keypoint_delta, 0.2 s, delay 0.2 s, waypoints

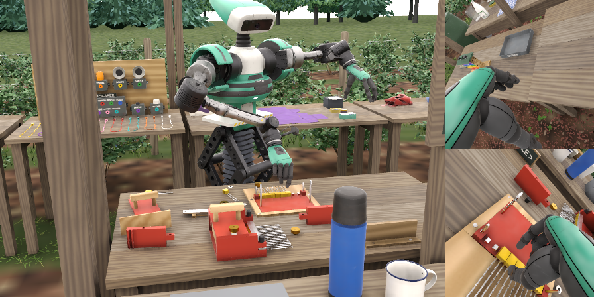R 211 606 1617, -1 100 -1, 34 -1 -94, 17, tips 14 25 124, 15 70 125, 7 44 65, -10 42 58, -22 41 52. L 551 352 1915, 0 100 0, -71 0 71, 96, tips 15 12 123, 21 -106 124, 4 -106 125, -13 -107 122, -28 -104 102. Base. Camera 1505, -1 28 96, 100 3 0

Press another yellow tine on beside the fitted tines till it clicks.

R458490510477499490524500509t500496500i500504500m499500508r500499507l501498505 L499500500500501500500500500 B500500500
